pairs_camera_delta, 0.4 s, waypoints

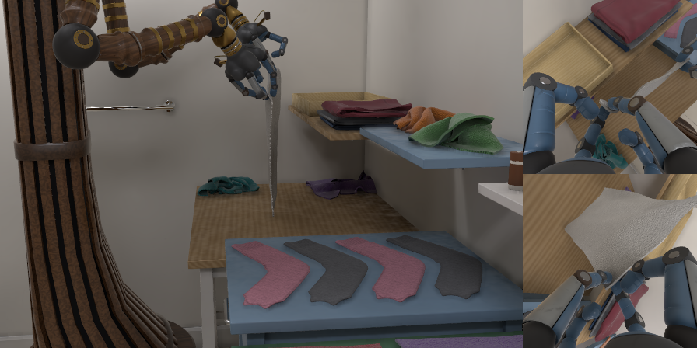R 19 -247 1817, 55 64 54, 83 -51 -24, 1, tips 0 -7 177, 34 0 132, -1 14 180, -34 0 133. L 38 -359 2016, 57 82 -9, 0 -11 -99, 1, tips 0 8 177, 34 0 132, -1 -13 180, -34 0 132. Camera 1282, -1 -98 -20

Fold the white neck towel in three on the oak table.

R: position x=+20 y=-28 z=-2 rotation rx=-8.3 ry=-1.8 rz=-0.7 grip=-1 thumb thumb_x=+0 thumb_y=+3 thumb_z=-2 index index_x=+0 index_y=+0 index_z=+0 middle middle_x=+1 middle_y=-8 middle_z=-4 ring ring_x=+0 ring_y=+0 ring_z=+0 | L: position x=+0 y=+2 z=+14 rotation rx=+3.3 ry=+1.4 rz=+0.4 grip=-1 thumb thumb_x=+0 thumb_y=-3 thumb_z=-2 index index_x=+0 index_y=+0 index_z=+0 middle middle_x=+0 middle_y=+8 middle_z=-4 ring ring_x=+0 ring_y=+0 ring_z=+1
